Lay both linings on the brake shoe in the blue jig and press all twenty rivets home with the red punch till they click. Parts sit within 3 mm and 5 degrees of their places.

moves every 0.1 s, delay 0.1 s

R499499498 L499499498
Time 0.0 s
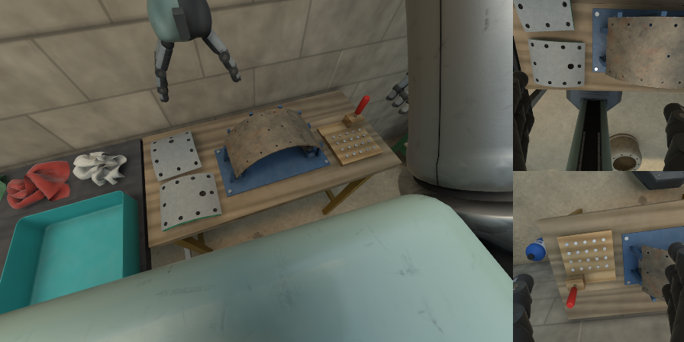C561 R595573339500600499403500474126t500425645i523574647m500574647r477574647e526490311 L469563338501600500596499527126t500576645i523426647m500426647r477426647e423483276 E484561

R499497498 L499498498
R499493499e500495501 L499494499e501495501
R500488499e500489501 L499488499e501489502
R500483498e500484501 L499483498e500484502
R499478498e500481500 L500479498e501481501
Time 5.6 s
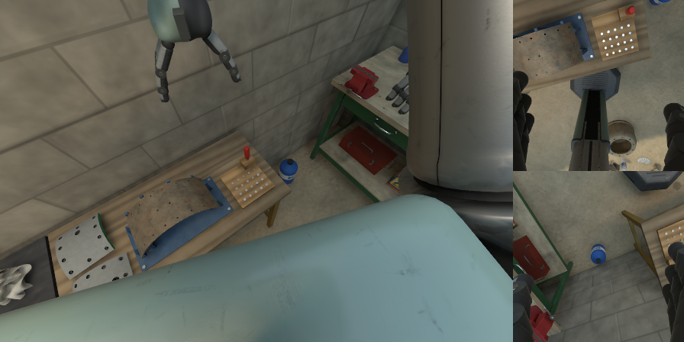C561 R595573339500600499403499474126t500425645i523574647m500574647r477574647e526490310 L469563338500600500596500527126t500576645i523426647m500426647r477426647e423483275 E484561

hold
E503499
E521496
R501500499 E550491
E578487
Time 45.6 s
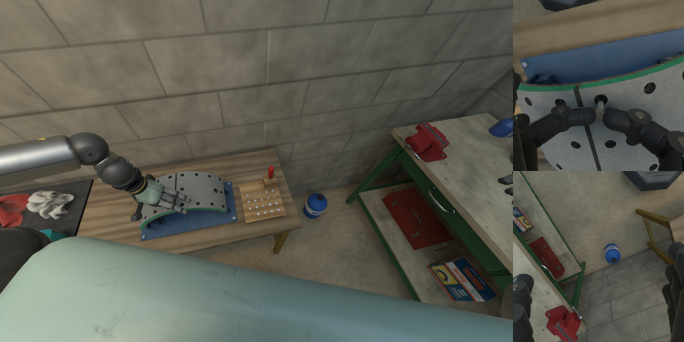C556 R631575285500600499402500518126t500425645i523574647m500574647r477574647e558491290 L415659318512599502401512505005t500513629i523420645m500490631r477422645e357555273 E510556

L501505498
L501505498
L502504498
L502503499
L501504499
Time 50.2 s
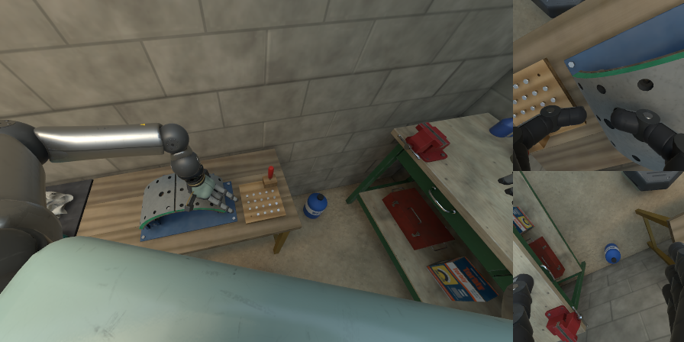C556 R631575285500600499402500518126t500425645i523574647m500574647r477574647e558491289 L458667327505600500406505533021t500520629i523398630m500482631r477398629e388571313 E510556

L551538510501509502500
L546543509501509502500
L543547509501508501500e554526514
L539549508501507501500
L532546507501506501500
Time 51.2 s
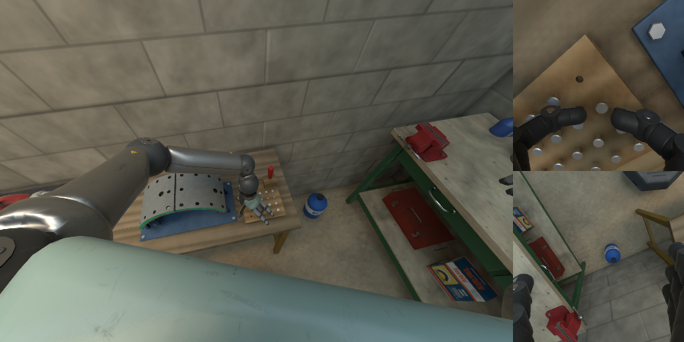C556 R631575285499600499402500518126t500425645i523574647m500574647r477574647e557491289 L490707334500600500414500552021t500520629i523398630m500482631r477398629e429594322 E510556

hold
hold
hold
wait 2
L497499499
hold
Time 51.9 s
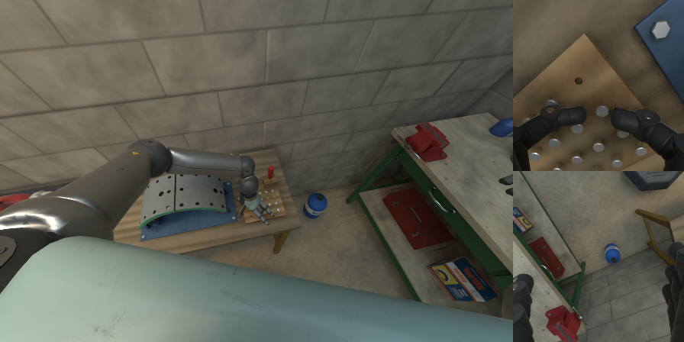C556 R631575285499600499402500518126t500425645i523574647m500574647r477574647e557491289 L489707334500600500414500552021t500520629i523398630m500482631r477398629e429594322 E510556

hold
hold
L500500499t500496500m500502500
L500501499t500494500m500505500
hold
Lt500496500m500505500
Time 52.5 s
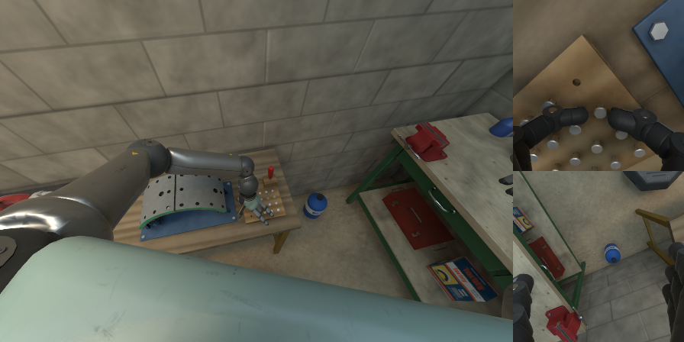C556 R631575285499600499402500518126t500425645i523574647m500574647r477574647e557491289 L489708334500600500414500552013t500516629i523398630m500485631r477398629e429594321 E510556

Lt500497500m500505500
Lt500497500m500505500
Lt500501500m500501500
Lt500499498i500501500m500503498r500502502
L499499499i500503503m500505497r500506505
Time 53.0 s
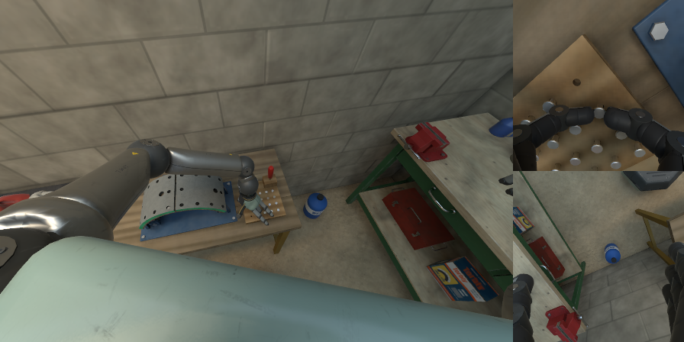C556 R631575285499600499402500518126t500425645i523574647m500574647r477574647e557491289 L489708334500600500414500552008t500514629i523399630m500489631r477398629e429594322 E510556

L499498499t500498498i500505504m500504497
L499496499t500497499i500505504m500504499r500506505
L499492499r500506505
L498481498i500505504r500507505
L494469497500499499500t500496498i500505503m500505497
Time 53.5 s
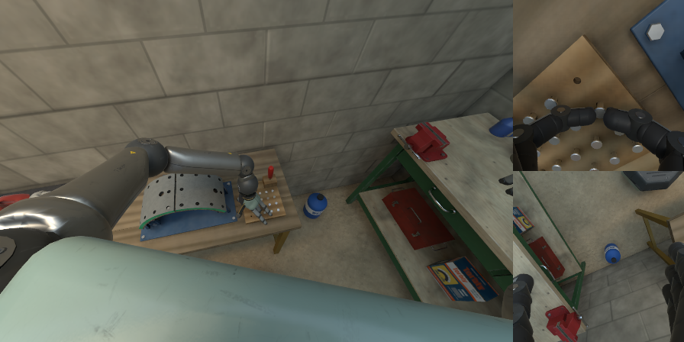C556 R631575285499600499402500518126t500425645i523574647m500574647r477574647e557491289 L489704333500600500414500552006t500513629i523406636m500490631r477407637e427593322 E510556

L481459495499497497500i500504503m500506497e467477504
L466453492499495496500i500503502r500505503
L458452490499494495500i500505503r500506504
L455454489499494494500i500502502r500506503
L453457489499493494500i500503501r500504502
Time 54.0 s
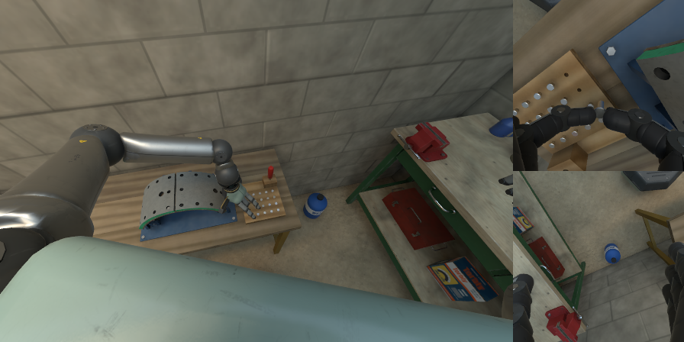C556 R631575285499600499402499518126t500425645i523574647m500574647r477574647e558491289 L472680330508600500410507544005t500513629i523412641m500490631r477415642e400579319 E510556

L451459489499493494500i500503501
L449463488499493493500i500503502r500504502
L446467487499492492500i500505503
L443473486499491492500
L441479487499491492500i500502501m500506496r500502501
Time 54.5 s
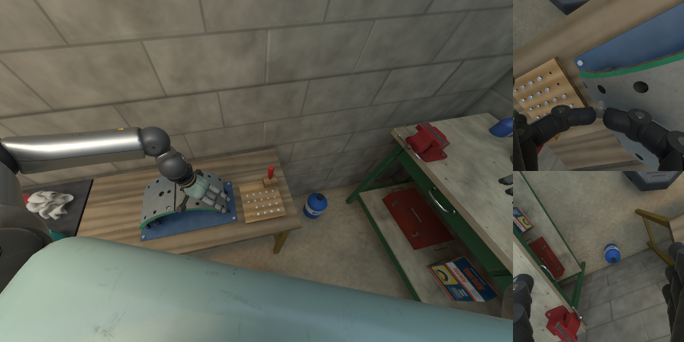C556 R631575285499600499402500518126t500425645i523574647m500574647r477574647e558491289 L444661324521598501407520530005t500513629i523418644m500490631r477420644e368564293 E510556

L439485487499491492500
L438491486499491492500
L438498486499491492500
L440503487500490492500
L445508488500491492500e494487462
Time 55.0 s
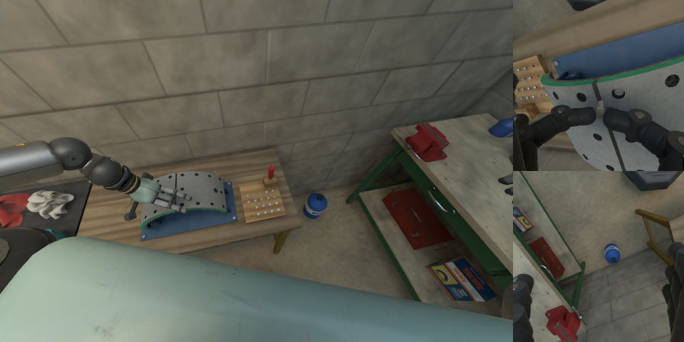C556 R631575285499600499402500518126t500425645i523574647m500574647r477574647e558491290 L411657318535594505407534513005t500513629i523418644m500490631r477421645e355550260 E510556

L455511490500493494500
L476514495500496496500
L495516497
L503510499
hold
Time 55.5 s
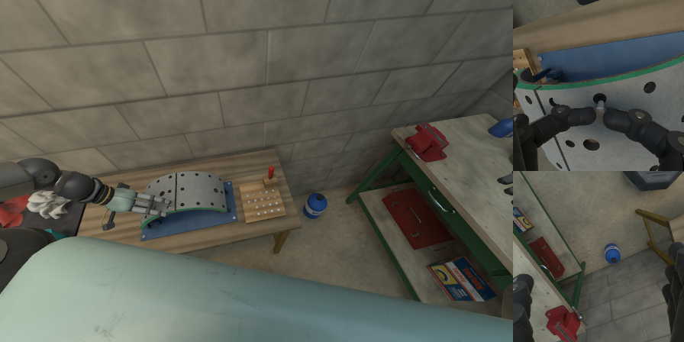C556 R632575285500600499402500518126t500425645i523574647m500574647r477574647e559492290 L400664315541591507409540507005t500513629i523418644m500490631r477421645e354549256 E510556

hold
hold
hold
hold
hold
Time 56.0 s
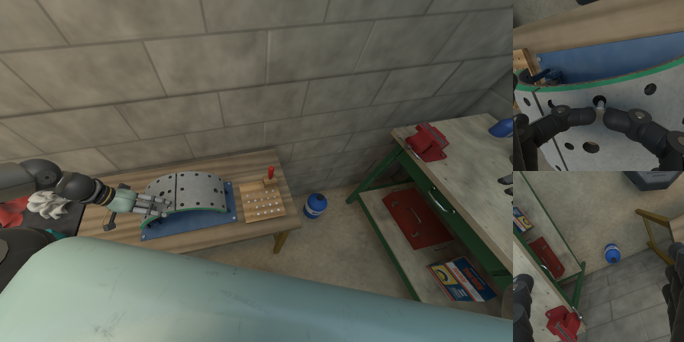C556 R631575285500600499402500518126t500425645i523574647m500574647r477574647e558492290 L399664315540591507409540507005t500513629i523418644m500490631r477421645e354549256 E510556

L502499500
hold
hold
hold
L501499498
L502501498
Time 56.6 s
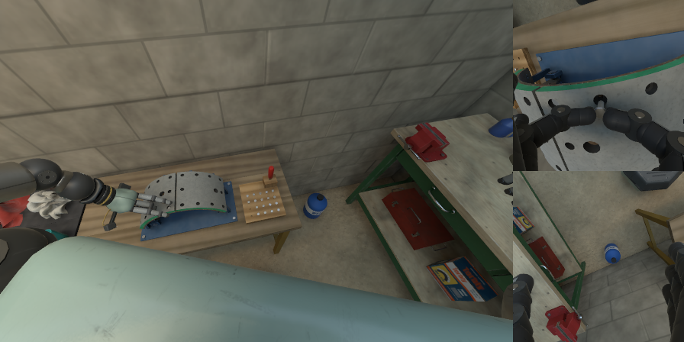C556 R632575285500600499402500518126t500425645i523574647m500574647r477574647e558492290 L400664315540591507409540507005t500513629i523418644m500490631r477421645e354549256 E510556

L503503498
L504504499
L504504499
L503504499
L502503499
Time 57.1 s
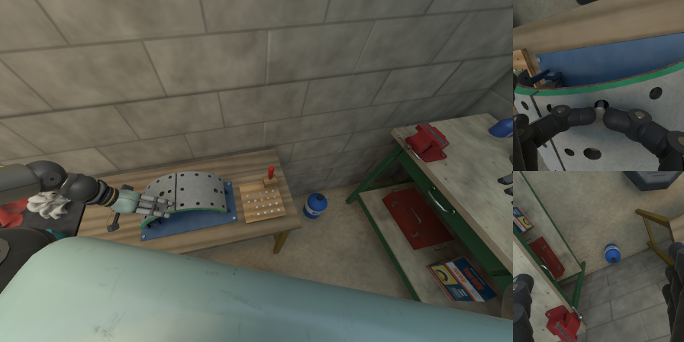C556 R632575285500600499402500518126t500425645i523574647m500574647r477574647e558492290 L401666315540591507409540507005t500513629i523418644m500490631r477421645e354550257 E510556

L502503499
L503504499
L503504499
L502503499t500497499i500501500m500507495
L502502499
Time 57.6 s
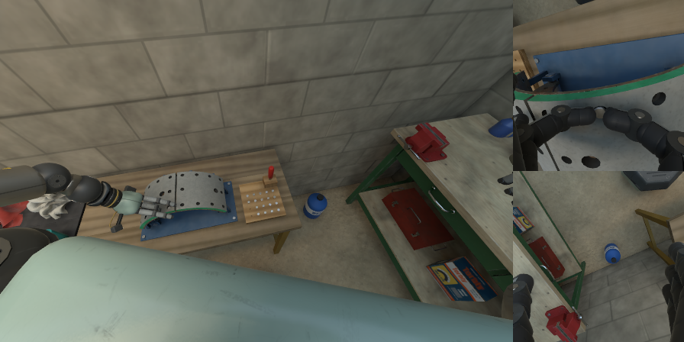C556 R632575285500600499402500518126t500425645i523574647m500574647r477574647e558492290 L402669315540591507409540507005t500513628i523418644m500490631r477421645e354551259 E510556

L501499499t500498500m500506496r500498499
Li500499499r500497498
Li500497499r500496498
hold
Li500498499r500497498
hold
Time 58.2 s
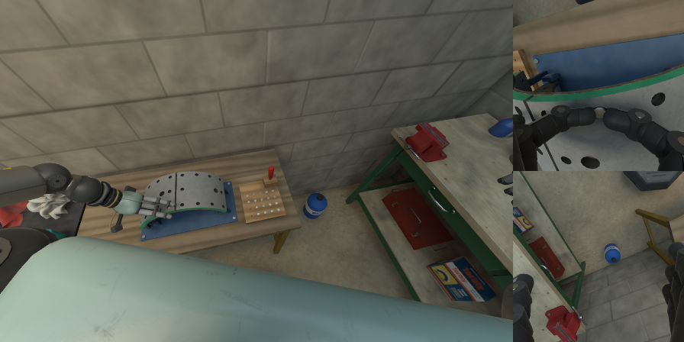C556 R631575285500600499402500518126t500425645i523574647m500574647r477574647e558492290 L402668315540591507409540507006t500513629i523416643m500490630r477417643e354551259 E510556

Li500499499m500504498r500499499
Lt500499500i500499500m500501500r500500501
L502500499t500501500m500499500r500501501
Li500501501
Lt500502500m500499500
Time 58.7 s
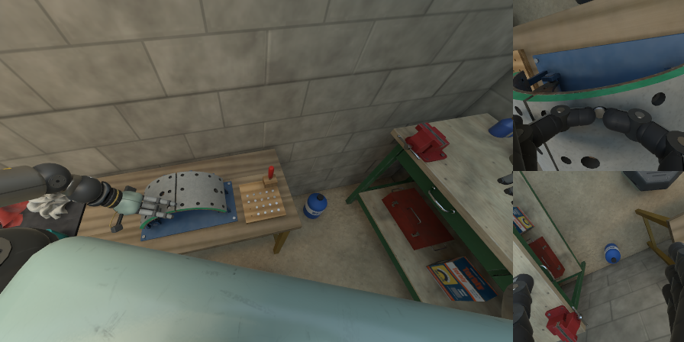C556 R632575285500600499402500518126t500425645i523574647m500574647r477574647e558492290 L402669316540591507409540507006t500513628i523415642m500490630r477417643e354551259 E510556

Lt500502500m500498500
Lt500505501m500496500
Lt500509501i500493496m500492500r500493496
Lt500509501i500490493r500487492
Lt500509501i500491494r500487491
Li500495496r500488491
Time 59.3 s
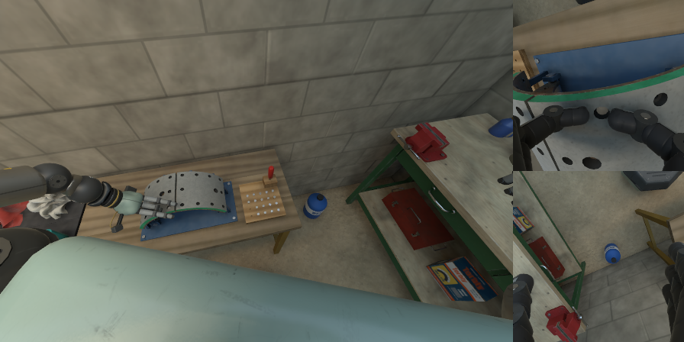C556 R631575285500600499402500518126t500425645i523574647m500574647r477574647e558492290 L402669316540591507409540507020t500520628i523409639m500482630r477408638e354551259 E510556

Lt500505502i500489491r500492493
Lr500494495
Lt500502502
Lt500501502i500496496
Lt500500502i500496496
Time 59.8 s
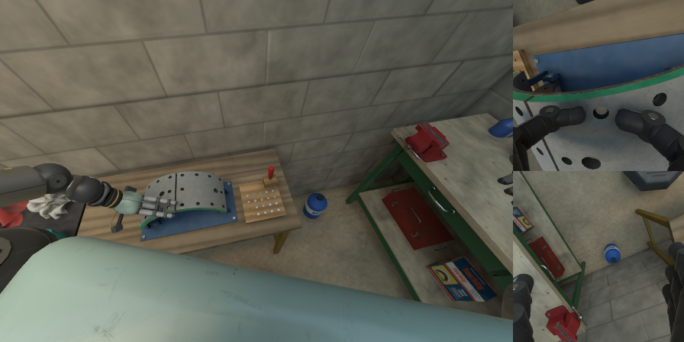C556 R631575285500600499402500518126t500425645i523574647m500574647r477574647e558492290 L402669316540591507409540507025t500524629i523401632m500481630r477398629e354551259 E510556

Lt500499502
Lt500499502i500498498
Lt500499502i500498498
L501497498t500499501
L501493498t500499501
L503484500500501501500t500498500i500497498
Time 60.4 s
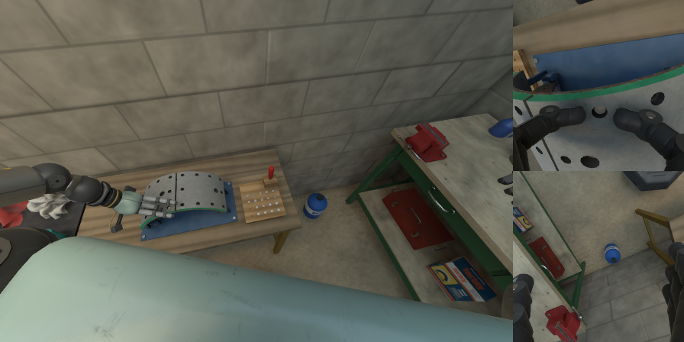C556 R632575285500600499402500518126t500425645i523574647m500574647r477574647e559492290 L402668315540591507409540507023t500522630i523402633m500481630r477398629e354550258 E510556

L511476503500502503500t500498499
L533477509500506505500i500496496
L554482516500509508500i500497497
L564488519500510509500
L566494520501510509500
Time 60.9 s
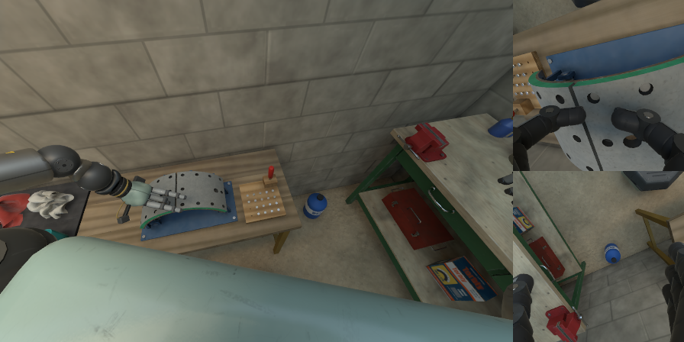C556 R632575285500600500402500518126t500425645i523574647m500574647r477574647e559492290 L418658321533594504407532517022t500521629i523399630m500481630r477398629e357555271 E510556

L564501519501509509500
L564508518501510509500e541524575
L562517517501510509500
L559524517501509509500
L555532515500508508500
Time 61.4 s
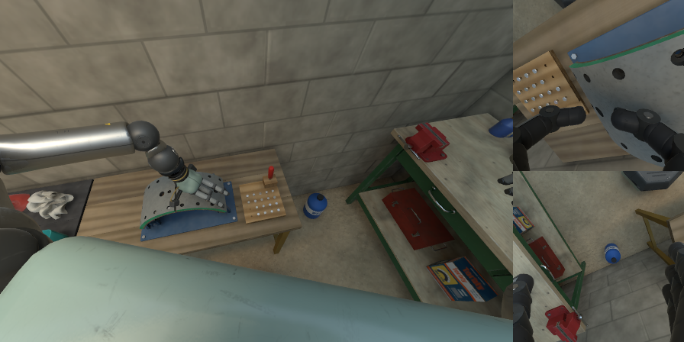C556 R631575285500600499402500518126t500425645i523574647m500574647r477574647e558491289 L452663331517598500407516534022t500520629i523398629m500481630r477398629e380568307 E510556

L553539514501508507500
L548544513501507506500
L544547512501507506500e564526525
L540549512501506505500
L536550511502506504500
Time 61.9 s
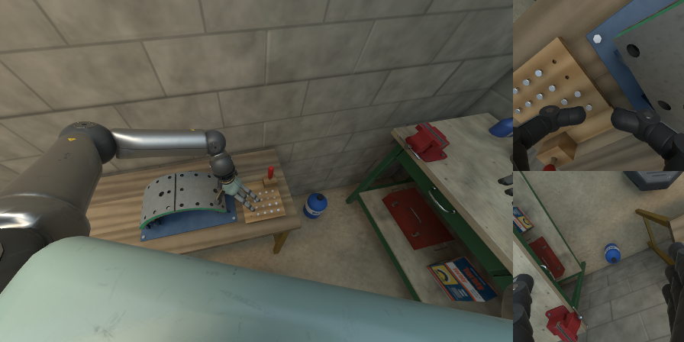C556 R631575285500600499402500518126t500425645i523574647m500574647r477574647e558491289 L478687339505600499412505547022t500520629i523398629m500481630r477398629e414583323 E510556

L527542507502504503500
L517532504501503502500
L508523502
L501517500
L499509500
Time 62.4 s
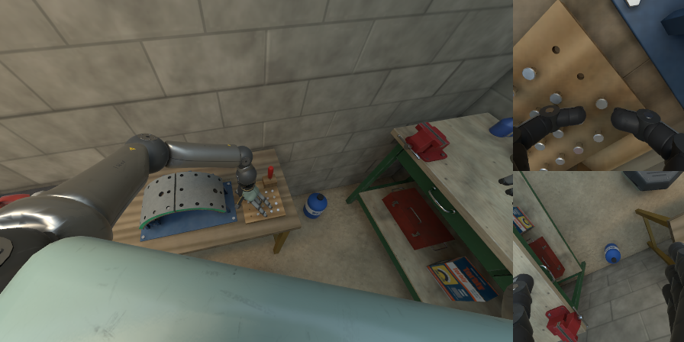C556 R631575285499600499402500518126t500425645i523574647m500574647r477574647e557491289 L488706342500600499414500552022t500520629i523398629m500481630r477398629e430593322 E510556

hold
hold
hold
L499499499
hold
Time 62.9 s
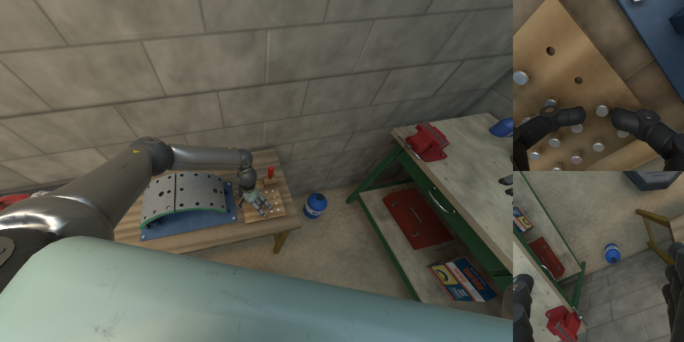C556 R631575285499600499402500518126t500425645i523574647m500574647r477574647e557491289 L488708342500600500414500552022t500520629i523398629m500481630r477398629e430593322 E510556

L498499499
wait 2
L499499499
L499500499t500496500m500503501
L498501499t500495500m500505501
Lm500505500
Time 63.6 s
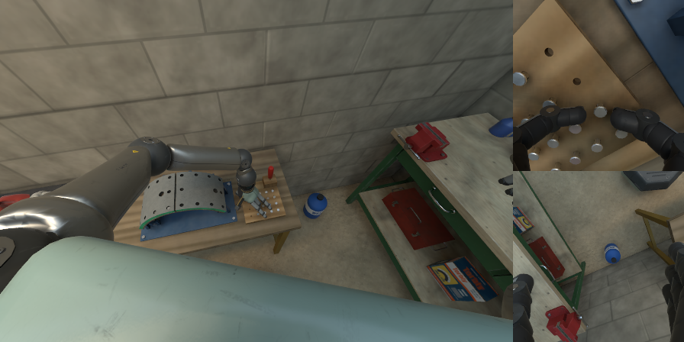C556 R631575285499600499402500518126t500425645i523574647m500574647r477574647e557491289 L487708342500600500414500552017t500518629i523398629m500483631r477398629e430593322 E510556

Lt500496500m500506500
Lt500497500m500506500
Lt500497500m500505500
Lt500501499m500501499
Lt500499498i500501501m500503497r500501501
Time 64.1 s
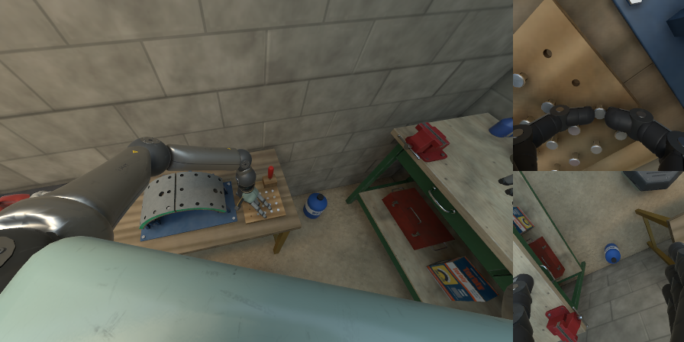C556 R631575285499600499402500518126t500425645i523574647m500574647r477574647e557491289 L487708342500600500414500552008t500515630i523398629m500489631r477398629e430593322 E510556

L499499499t500498498i500505504m500505497r500505505
L500498499i500506505r500506505
L500495499t500497499i500506505m500504499r500506505
L499492499t500496498i500506505m500505498r500506505
L497481498i500507505r500506505
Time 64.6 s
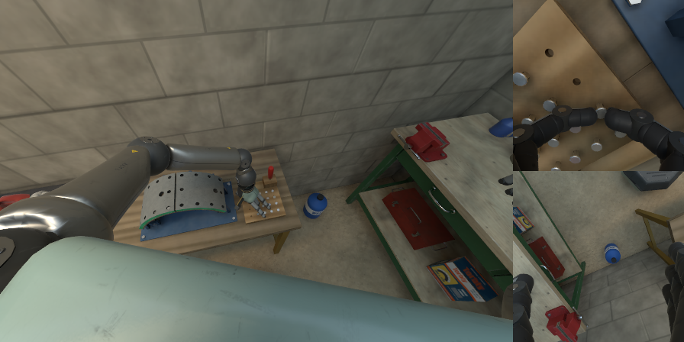C556 R631575285499600499402500518126t500425645i523574647m500574647r477574647e557491289 L487706342500600500414500552006t500515629i523405635m500491630r477404635e429592322 E510556

L494468496500499499500i500507505m500505498r500507505
L483456493500497496500i500507504r500505503e463476503
L470449490499495493500t500495498i500507504e443470497
L460448487499494491500i500507504r500504502
L455451485499494490500i500507504r500506503
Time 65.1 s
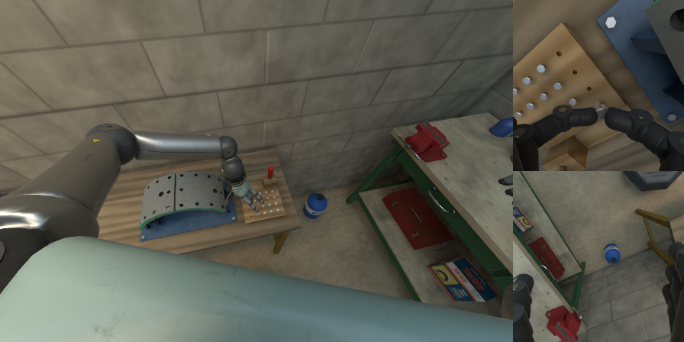C556 R631575285499600499402499518126t500425645i523574647m500574647r477574647e557491289 L476683339509600500411508546005t500514629i523415642m500492630r477412640e405580321 E510556

L451456484498494490500i500506503r500506504
L448460484498494490500r500506503
L446465483499494490500
L443470482499494490500t500496497i500502501r500502501
L441476481499494489500r500502501
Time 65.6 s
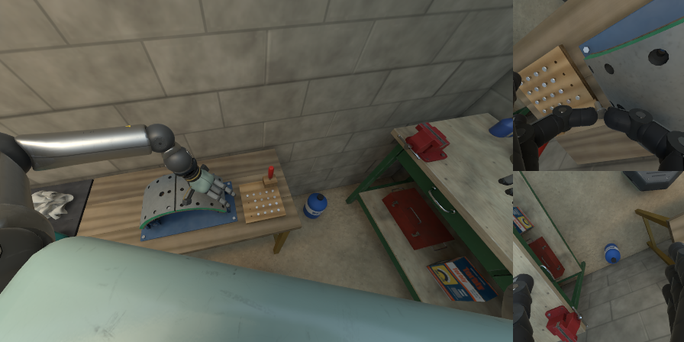C556 R631575285499600499402500518126t500425645i523574647m500574647r477574647e558491289 L449663331527596501410525535005t500514630i523421645m500492630r477420644e370566296 E510556

L439480481499493489500
L438487481499493489500
L437491482499493489500
L437498481499493489500
L437504481500493489500e492483458
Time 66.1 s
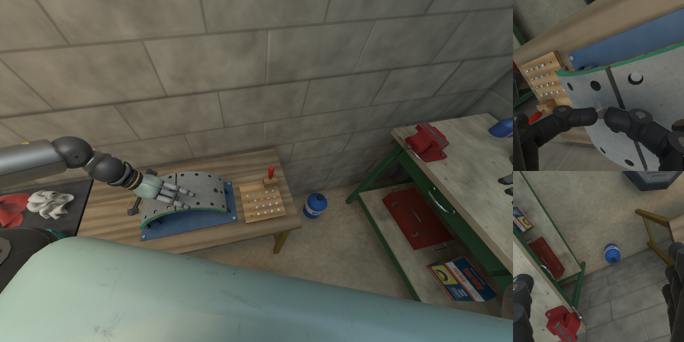C556 R631575285500600499402500518126t500425645i523574647m500574647r477574647e558491290 L415656321546589504413544523005t500514630i523422645m500492630r477421645e355550262 E510556

L439512481500492489500
L442519482499492488500
L449526483499493489500
L462527488500494490500
L483523493500496494500
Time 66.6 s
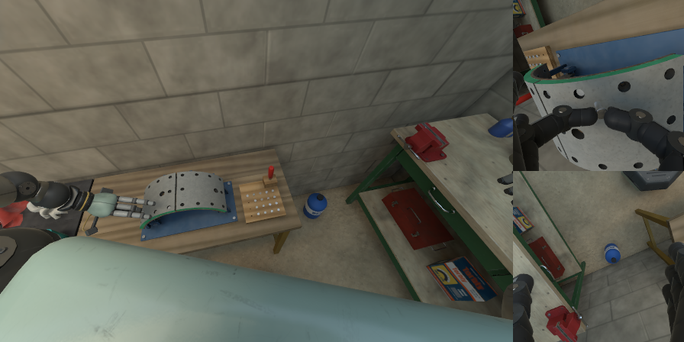C556 R632575285500600499402500518126t500425645i523574647m500574647r477574647e559492290 L386667313563577511422562512005t500514630i523422645m500492630r477421645e354550256 E510556

L500517497500498498500
L506509499
hold
hold
hold
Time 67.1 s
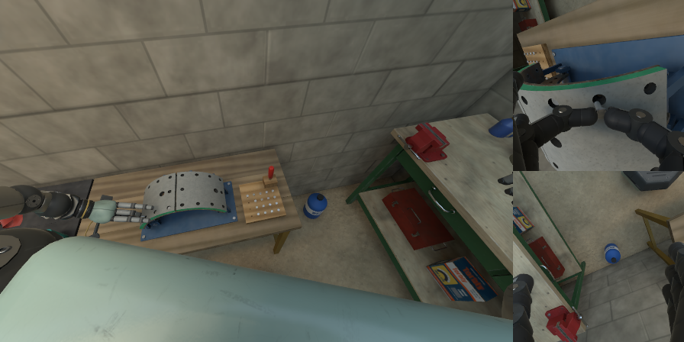C556 R632575285499600499402500518126t500425645i523574647m500574647r477574647e558492290 L386672312564576512423563510005t500514630i523422645m500492630r477421645e354552259 E510556

hold
hold
L502499499
L503499499
hold
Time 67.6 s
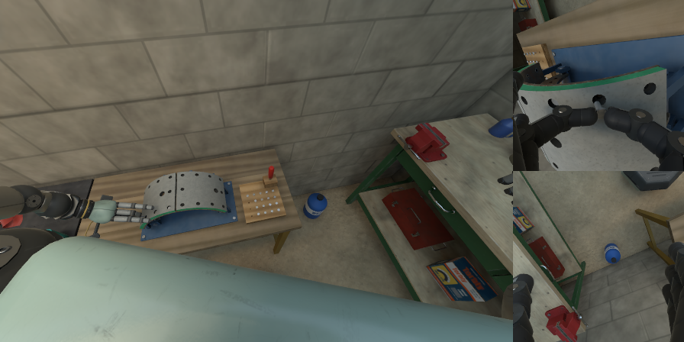C556 R632575285500600499402500518126t500425645i523574647m500574647r477574647e559492290 L387672312564576512423563510005t500514630i523422645m500492630r477421645e355552259 E510556

hold
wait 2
L501501499
L502503499t500495496m500504499r500501500
L502504499
L503504499
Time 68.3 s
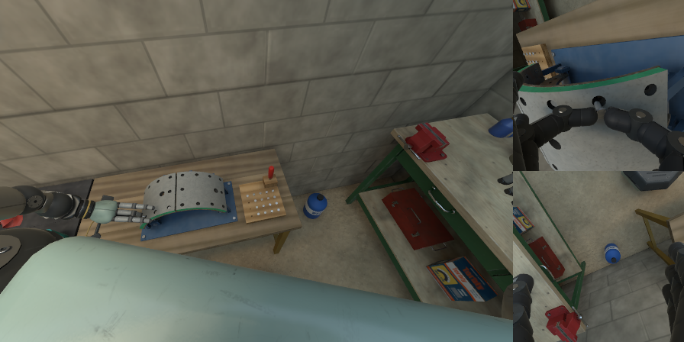C556 R632575285500600499402500518126t500425645i523574647m500574647r477574647e559492290 L387673312564576512423563510005t500514629i523422645m500491630r477422645e355553260 E510556

L504504499
L504503500
L504503500
L501499499
hold
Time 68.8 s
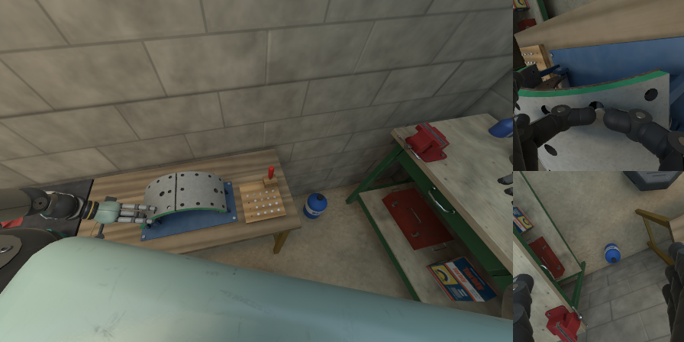C556 R632575285500600499402500518126t500425645i523574647m500574647r477574647e559492290 L388675313564576512423563510006t500514628i523422645m500490630r477422645e355553261 E510556

hold
hold
Lt500496498m500506497
hold
L500499499
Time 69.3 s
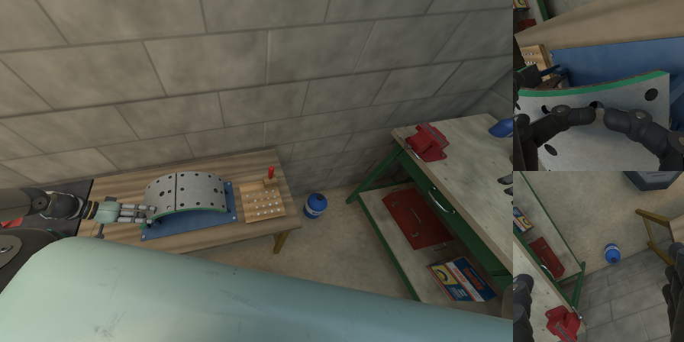C556 R632575285500600499402500518126t500425645i523574647m500574647r477574647e558492290 L388675313564576512423563510006t500514628i523422645m500490631r477422645e355553261 E510556

L497495498
L494492497
L496493498
hold
hold
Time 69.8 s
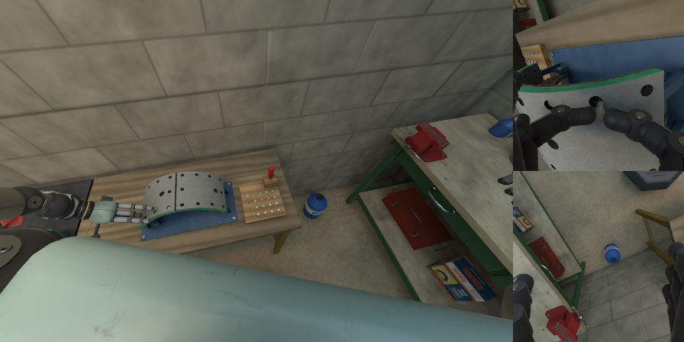C556 R632575285500600499402500518126t500425645i523574647m500574647r477574647e558492290 L386673312564576512423563510006t500514628i523422645m500490631r477422645e355552260 E510556

hold
L502499499
L504500499t500497498m500507496
L506501499
L506502498
L505502499
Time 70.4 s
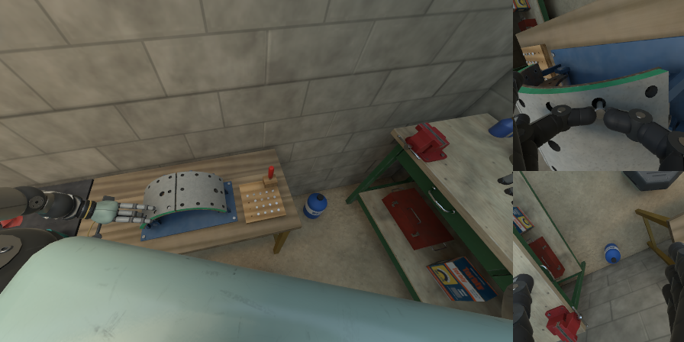C556 R632575285500600499402500518126t500425645i523574647m500574647r477574647e558492290 L388673312564576512423563510006t500514629i523422645m500491631r477422645e355552260 E510556

L504503500
L504503500
L504503499
L504503499
L504503499
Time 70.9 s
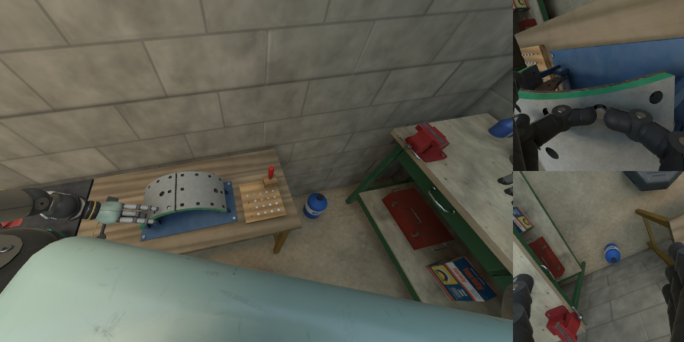C556 R632575285500600499402500518126t500425645i523574647m500574647r477574647e558492290 L389676313564576512423563510006t500514629i523422645m500491631r477422645e355554262 E510556

L503502499
L503501499
L501499499
hold
hold
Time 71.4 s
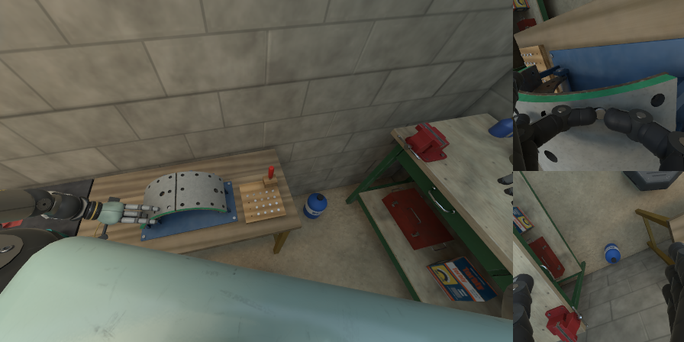C556 R632575285500600499402500518126t500425645i523574647m500574647r477574647e559492290 L390676313564576512423563510006t500514628i523422645m500491631r477422645e355554262 E510556

hold
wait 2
Lt500497499
Lt500498499m500503498
L502500499t500501500m500500501
Lm500499500
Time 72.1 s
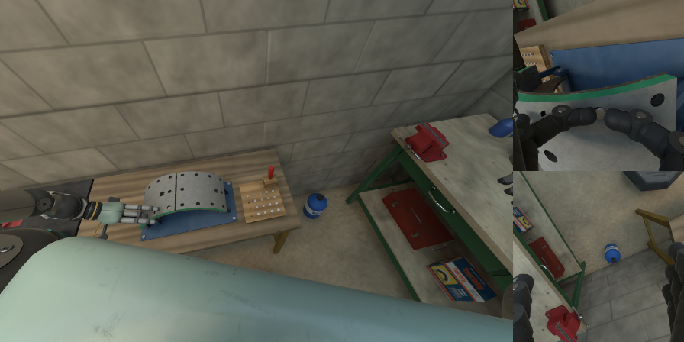C556 R632575285500600499402500518126t500425645i523574647m500574647r477574647e559492290 L390676313564576512423563510006t500514628i523422645m500491631r477422645e355554262 E510556

L502500499m500499500
Lt500502500m500498500
Lt500503500m500497500
Lt500505501m500495501
Lt500506501m500495501
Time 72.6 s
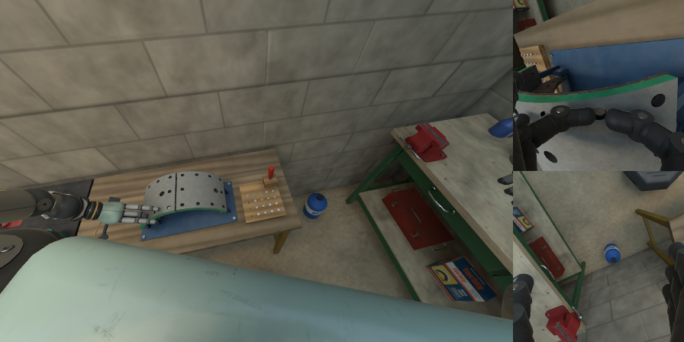C556 R632575285500600499402500518126t500425645i523574647m500574647r477574647e559492290 L390676313564576512423563510009t500516627i523422645m500489630r477422645e355554262 E510556

Lm500495501
Lt500505502m500496501
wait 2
Lm500498501
hold
L501498499i500483490m500495501r500481489
L500487500500501501500t500502502m500495501
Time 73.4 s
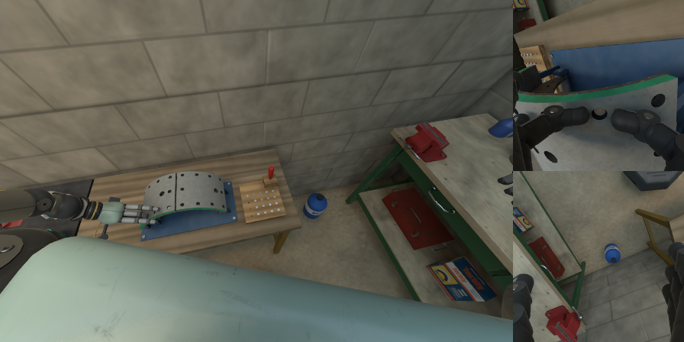C556 R632575285500600499402500518126t500425645i523574647m500574647r477574647e558492290 L390676313564576512423563510019t500520628i523422645m500484630r477421645e355554262 E510556

L503475503501504503500m500497500
L522466510502509506500t500499500i500487490m500500499r500489491
L545463516503513509500
L557467521504516511500m500501500
L560474523504517512500
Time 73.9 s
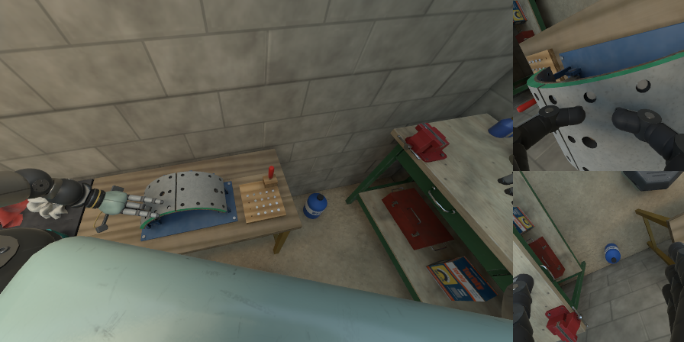C556 R632575285500600499402500518126t500425645i523574647m500574647r477574647e559492290 L402662318557582506419554524022t500521629i523399631m500481630r477399630e355550260 E510556

L562483523504518513500
L563492523504518513500
L563503523504518512500
L564512523504518512500e535528572
L561521522505517512500e545526572
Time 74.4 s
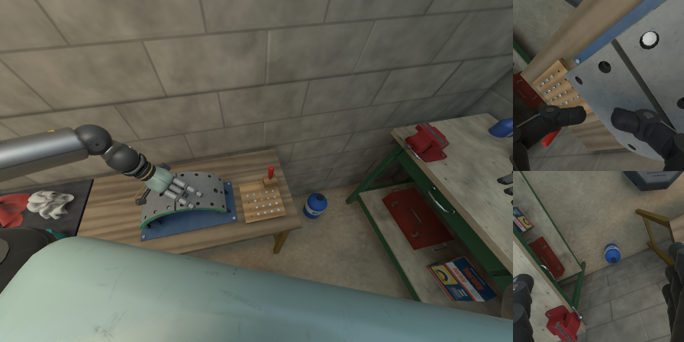C556 R631575285500600499402500518126t500425645i523574647m500574647r477574647e558491290 L435658331537593496423533555021t500520629i523398629m500481631r477398629e365562289 E510556

L558527521505516512500e552525566
L555534519504515511500e560526560
L552539518504514511500
L549543516504513510500
L547546515504513509500
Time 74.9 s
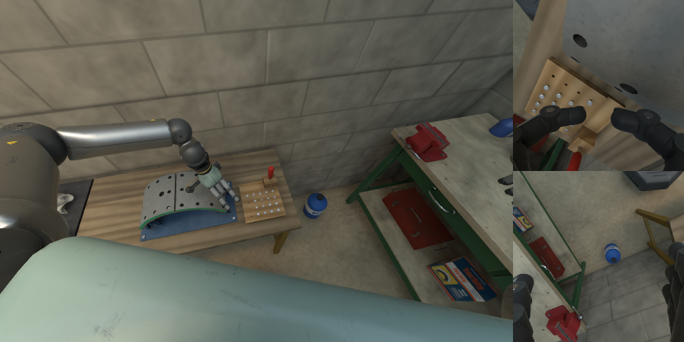C556 R631575285500600499402500518126t500425645i523574647m500574647r477574647e558491289 L464676342515599496438513577021t500520629i523398629m500481631r477398629e397576318 E510556

L543548515504512508500
L540548514504511508500
L531542511503509506500
L521532508503506504500
L509525503
